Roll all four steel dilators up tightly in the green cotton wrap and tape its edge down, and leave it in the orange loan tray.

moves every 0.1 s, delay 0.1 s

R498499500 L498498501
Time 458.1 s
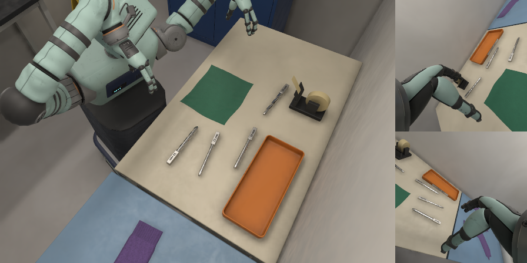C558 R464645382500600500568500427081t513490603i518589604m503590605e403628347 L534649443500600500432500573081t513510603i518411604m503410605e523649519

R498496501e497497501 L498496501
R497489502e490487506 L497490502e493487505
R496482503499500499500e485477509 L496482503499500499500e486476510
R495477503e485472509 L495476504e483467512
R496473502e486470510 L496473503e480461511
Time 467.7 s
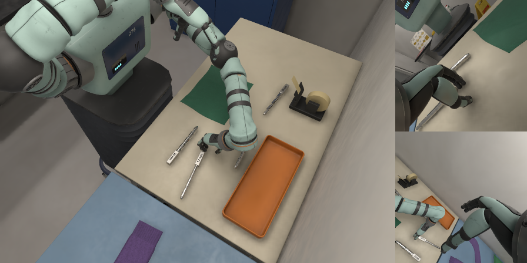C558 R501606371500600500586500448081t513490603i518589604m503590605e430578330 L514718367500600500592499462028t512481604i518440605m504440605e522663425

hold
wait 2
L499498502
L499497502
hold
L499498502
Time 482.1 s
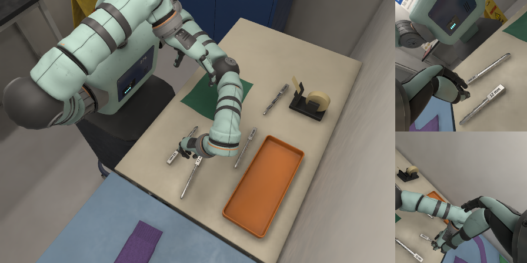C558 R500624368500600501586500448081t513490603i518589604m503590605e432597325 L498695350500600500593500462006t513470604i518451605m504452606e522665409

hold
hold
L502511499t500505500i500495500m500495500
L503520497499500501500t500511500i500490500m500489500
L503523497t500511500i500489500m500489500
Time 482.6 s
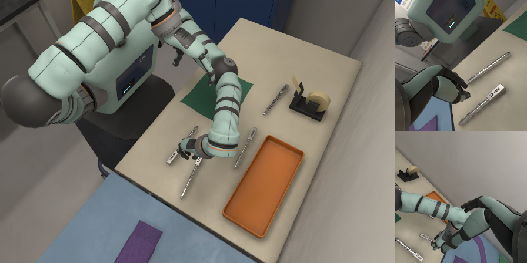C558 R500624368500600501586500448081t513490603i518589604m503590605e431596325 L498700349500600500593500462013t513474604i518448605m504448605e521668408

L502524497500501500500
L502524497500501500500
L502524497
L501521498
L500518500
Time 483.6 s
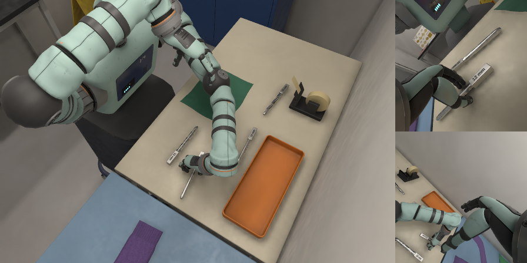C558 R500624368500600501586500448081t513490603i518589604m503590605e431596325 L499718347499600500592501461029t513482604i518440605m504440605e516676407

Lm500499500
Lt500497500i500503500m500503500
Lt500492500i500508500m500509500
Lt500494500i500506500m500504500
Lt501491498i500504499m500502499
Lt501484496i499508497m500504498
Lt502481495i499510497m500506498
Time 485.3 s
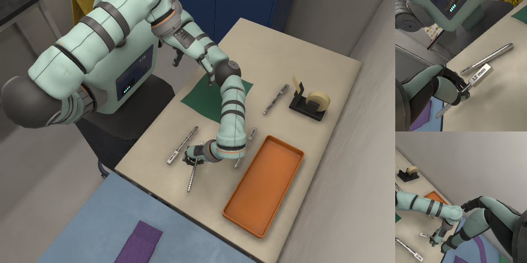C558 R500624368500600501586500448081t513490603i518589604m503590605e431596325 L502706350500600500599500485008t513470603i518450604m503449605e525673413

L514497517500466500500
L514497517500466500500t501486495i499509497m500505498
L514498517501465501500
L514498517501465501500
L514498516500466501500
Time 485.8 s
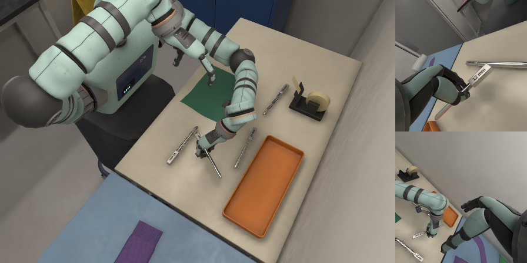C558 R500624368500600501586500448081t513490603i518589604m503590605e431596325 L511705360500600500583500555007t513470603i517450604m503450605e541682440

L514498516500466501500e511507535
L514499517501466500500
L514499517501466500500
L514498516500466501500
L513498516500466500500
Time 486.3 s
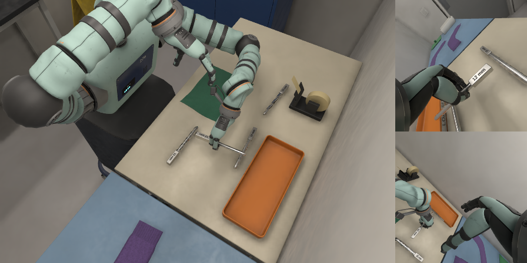C558 R500624369500600501586500448081t513490603i518589604m503590605e431596325 L518705368499600500539501592007t513470603i517450604m503450605e546682455

L513499516501466500500e504495520
L513499516501465501500e503495516
L514498516501465500500e503492512
L514498515501465500500
L513498515501465500500
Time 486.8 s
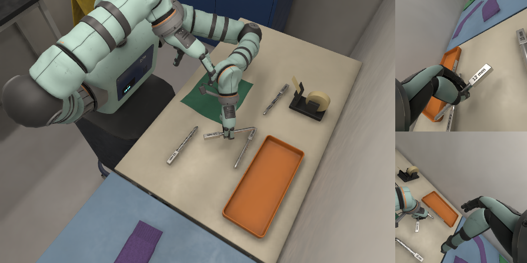C558 R500624369500600501586500448081t513490603i518589604m503590605e431596325 L526705377499600500474500596007t513470603i517450604m503450605e548678466

L513498516500466500500
L513498515500467500500
L511498512501472500500
L508498509501479500500
L503498505501488500500
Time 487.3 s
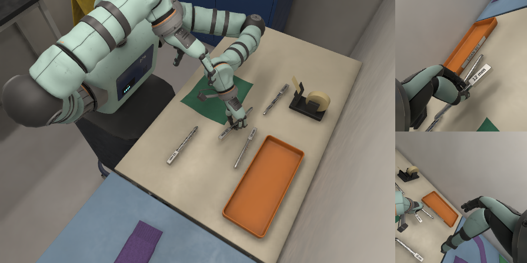C558 R500624369500600500586500448081t513490603i518589604m503590605e432596325 L533705385499600499425500566007t513470603i517450604m503450605e549670467

L500498502
hold
hold
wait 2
L498498499
hold
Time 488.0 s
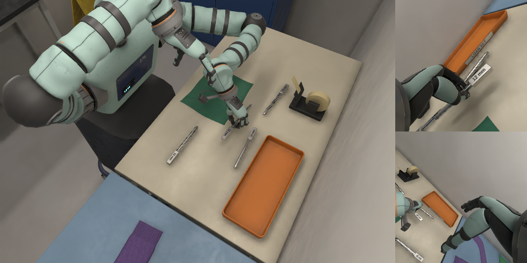C558 R500624369500600500586500448081t513490603i518589604m503590605e432596325 L534705385499600500420499561007t513470603i517450604m503450605e550668466

hold
L498498500
hold
hold
R498496501 L499496501
R497490502e498491502 L499489501e498488502
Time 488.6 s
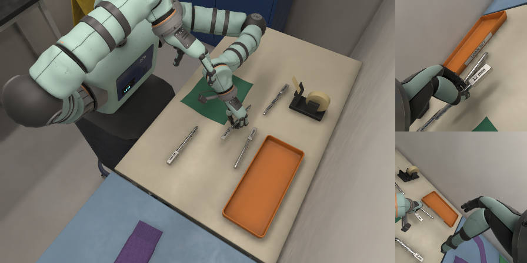C558 R500624369500600501586500448081t513490603i518589604m503590605e432596325 L533705385499600500420499561007t513470603i517450604m503450605e550668465

R497482502499500499500e496482504 L498481501499500499500e495475504
R496475502e495477505 L497474501e493468505
R496472502e495477506 L497472501e493467504
R498476501e496478505 L499475500e493472503
R500479499e497479504 L500478500e493476504
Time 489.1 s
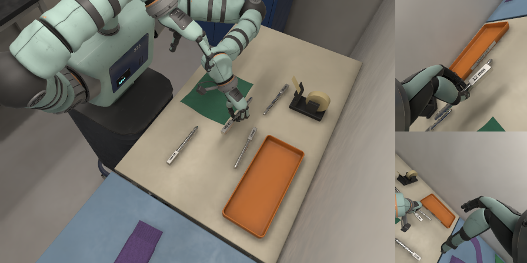C558 R499612370501600500586499448081t513490603i518589604m503590605e428587328 L533693385500600499420501561007t513470603i517450604m503450605e547654467

R501480499e498480503 L500479500e493477503
R500480500e498480503 L500480500e493478503
R499480500e498480503 L499480501e493478503
R499480500e498480503 L498479501e493478503
R500480500e498480503 L499479500e494479502
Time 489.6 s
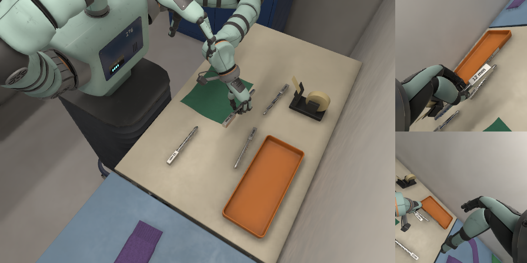C558 R499600369501600500586499448081t513490603i518589604m503590605e425572331 L533682385500600499420500561007t513470603i517450604m503450605e543638469

R500481500e498480503 L500481500e494480502
R501484499e499481502 L500484500e494482502
R501489499500500501500e500485500 L499489500500500501500e495486501
R500496499e502494499 L499496500
R500500500e502500499
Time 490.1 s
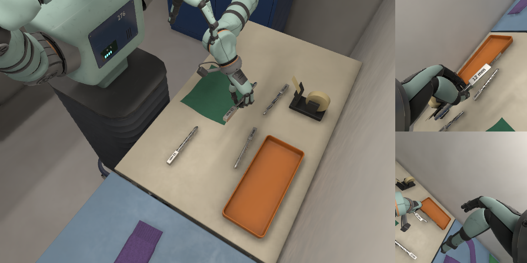C558 R500593369500600500586500448081t513490603i518589604m503590605e425564332 L533675385499600500420499561007t513470603i517450604m503450605e540630470

hold
hold
hold
B500501500
B500509500
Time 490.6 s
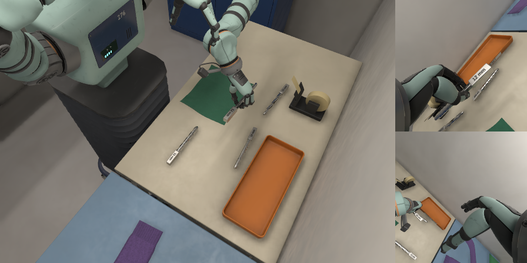C558 R500594368500600500586500448081t513490603i518589604m503590605e425564332 L534676385499600500420499561007t513470603i517450604m503450605e540630470

B500521500
R502498505500500500500 B500535500
B500546501
B500555501
B500559501
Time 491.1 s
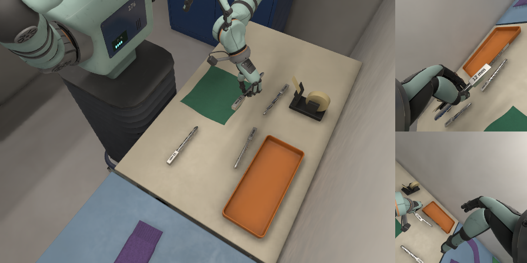C558 R511594386500600500586500448081t513490603i518589604m503590605e436564350 L544676403499600500420500560007t513470603i517450604m503450605e550630489

B500559501
R496498497 B500555501
B500548501
Lt500487495i500510496 B500539501
B500526500
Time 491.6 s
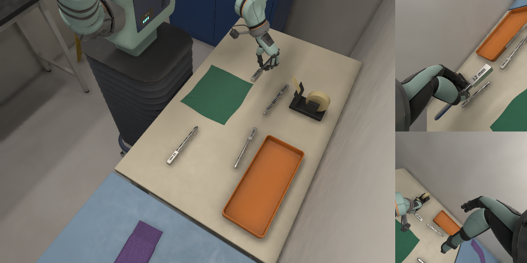C558 R525594410500600500586500449081t513490603i518589604m503590605e448564370 L559676426499600499420500560007t513470603i517450604m503450605e563630509

B500512500
hold
hold
hold
hold
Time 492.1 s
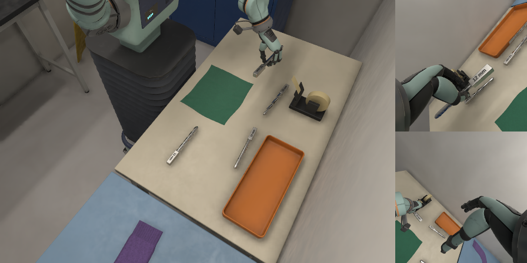C558 R527594412500600501586500449081t513490603i518589604m503590605e451564375 L560676429499600500420500560007t512470603i518451604m503450605e566630515

L502498505
hold
hold
hold
hold
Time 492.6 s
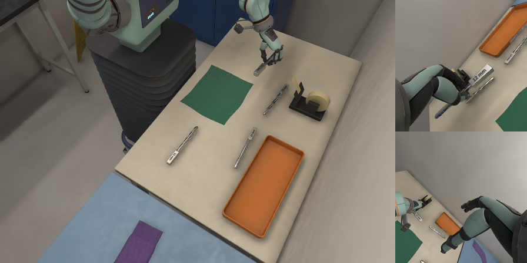C558 R527594414500600500586500449081t513490603i518589604m503590605e452564376 L561676430499600499420500560007t512470603i518451604m503450605e566630515

L501511498
L505526496
L507534495
L507536495
L507538495500501499500
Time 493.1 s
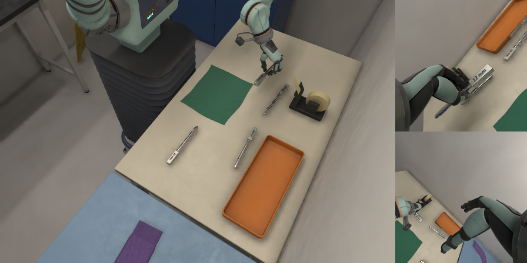C558 R527594413500600500586500449081t513490603i518589604m503590605e452564376 L563688428499600500420499560007t512470603i518451604m503450605e566637514

L507538494
L507538494
L507537494
L505532496
L502525499
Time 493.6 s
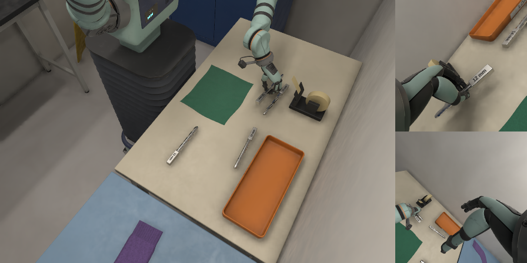C558 R527594413500600500586500449081t513490603i518589604m503590605e452564376 L568709425499600500421499561007t512470603i518451604m503450605e562650512

L500518500
L499512500
L499506501t502486495i500509497m501505498
hold
hold
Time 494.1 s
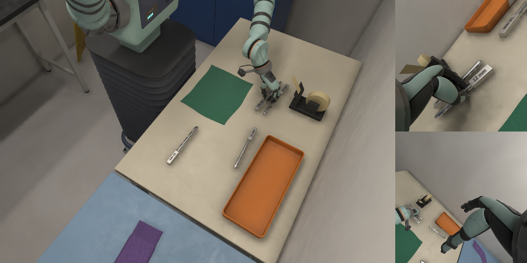C558 R527594413500600500586500449081t513490603i518589604m503590605e452564376 L568717425500600500421500561007t513470603i518451604m504450604e560656511

L499498500
Lt501489497i499506498m500503499
Lt500496499i500502500m500501500
L500498501t500501500i500499500m500499500
L500497501i500499500m500499500e502495498
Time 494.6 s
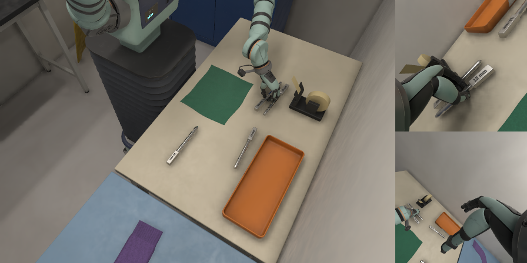C558 R527594413500600500586500449081t513490603i518589604m503590605e452564376 L568718424500600500421500561009t513472604i518450605m504450605e560656511

L499494501t500502500i500498500m500498500e502494498
L499484500t500502500i500497500m500497500
L499474500t500503500m500496500
L499468500t500504500i500497500
L499466501i500497500m500498500
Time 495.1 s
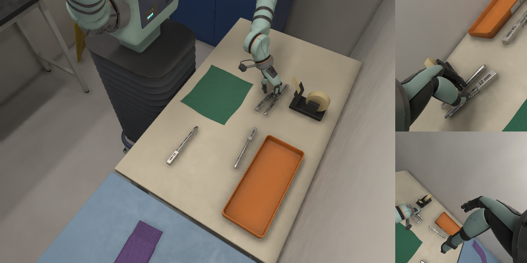C558 R527594413500600500586500449081t513490603i518589604m503590605e452564376 L568710424500600500421500561015t513474604i518447605m504446605e562652512

L499465501
L499465500
L500465500t500501501
L499465500i499499501
L500465502m500499501e504477501
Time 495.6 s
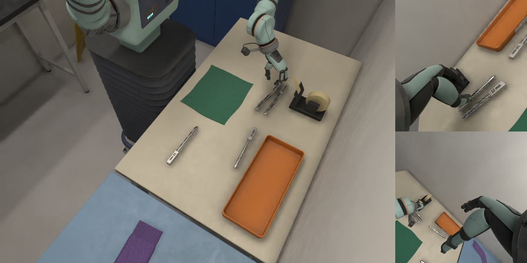C558 R527594413500600500586500449081t513490603i518589604m503590605e452564376 L568691425500600500421500561020t512477604i518445605m504445605e565642512

L502466506500502500500m500499500
L509474520499506502500
L517484533497510503500
L520499538496512504500
L518513535496511504500
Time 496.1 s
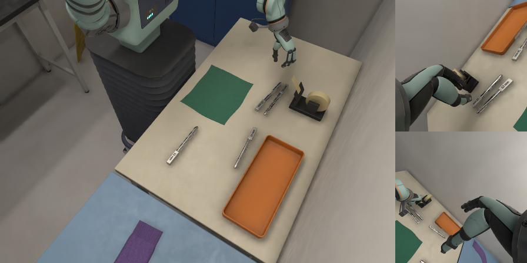C558 R527594413500600500586500449081t513490603i518589604m503590605e452564376 L574678434497600497428500569021t512477605i517444606m504444605e566633524

L511525522498506502500
L504534509
L500537501500501500500
L498535499
L498531500
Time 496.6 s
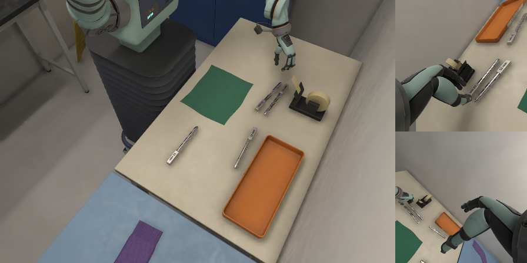C558 R527594413500600500586500449081t513490603i518589604m503590605e452564376 L578695442493600494434500575021t512477605i517444606m504444605e563641537

L498525500
L498514500
L499504500
hold
hold
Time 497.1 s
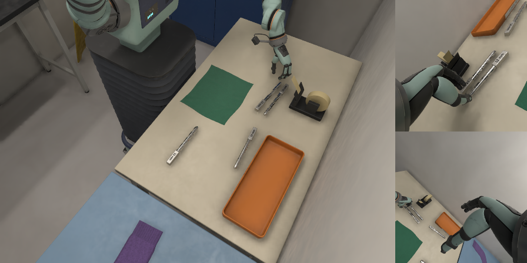C558 R527594413500600500586500449081t513490603i518589604m503590605e452564376 L578705443493600494434500575021t512477605i517444606m504444605e561648536

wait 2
R499499501
R500501503502500500500
R502505506506501500500
R505509509510503499500e506504499
R508512514514504499500e507504499 L499498500
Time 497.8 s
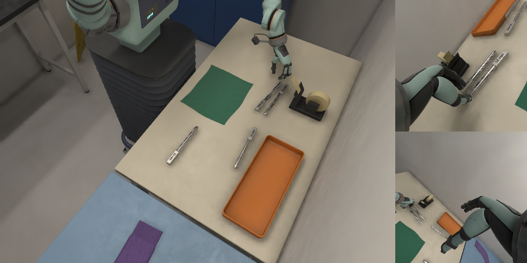C558 R528595415500600504585502448081t513490603i518589604m503590605e453565375 L578705442494600494434500575021t512477605i517444606m504444605e561648536

R510515519518505500500e510506498
R511518524523507501500e513508497
R512520529528510502500e514511495
R513519533534514504500e516513495
R513518536538517507500e517516494
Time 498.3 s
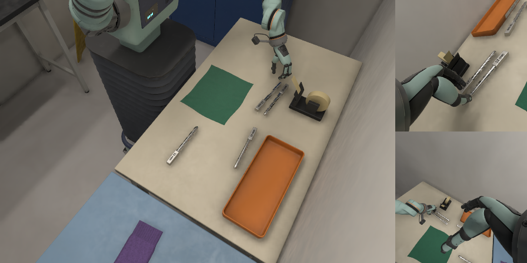C558 R534604428501591541578525443081t513490603i518589604m503590605e459568375 L578705442494600494434500575021t512477605i517444606m504444605e561648536

R514515538542521510500e519518494
R516511538547525514500e519520493
R518508535550529519500e520522493
R521505529552533525500e520524493
R525504522555536530500e519526493
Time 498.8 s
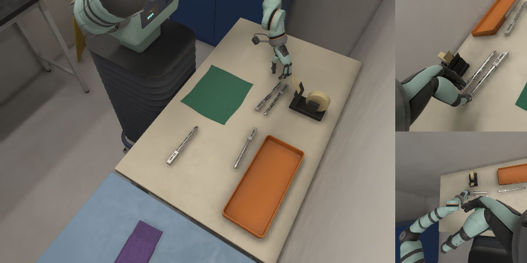C558 R544611450516535592541583461081t513490603i518589604m503590605e469577372 L578705442494600494434500575021t512477605i517444606m504444605e562648536

R529505513557539536500e519529493
R532509503558540541500
R534516494558541544500
R534526484558541547500
R531536478559541548500
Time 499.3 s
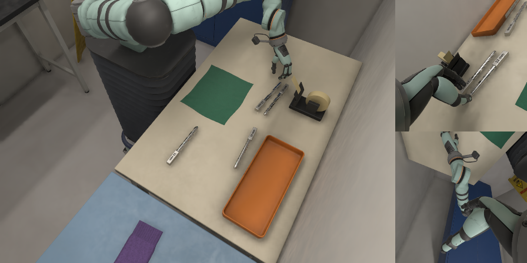C558 R563614455579482558477579557081t513490603i518589604m503590605e479592369 L578705442494600494434500575021t512477605i517444606m504444605e561648536

R526546473558541548500
R520555470556542547500e511536497
R511562471553543544500e510532500
R502566472550543540500e508532500
R494566474545543537500e506531500
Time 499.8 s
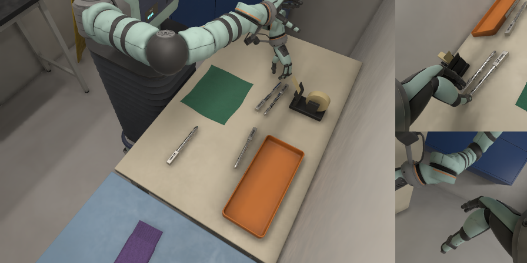C558 R577647437584553489532469590081t513490603i518589604m503590605e486614368 L578705442494600494434500575021t512477605i517444606m504444605e561648536

R487563477539542533500e505528501
R481559480534541529500e504525502
R478554483528539525500e504521504
R476546485522536522500e503518504
R475539487518533518500e502516503
